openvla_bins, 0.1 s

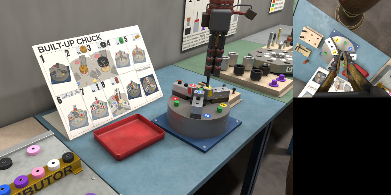R 200 -87 772, -1 88 48, -18 47 -86, 10. Camera 507, 1 -88 -47

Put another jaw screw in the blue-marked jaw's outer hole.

120 136 121 128 123 125 0
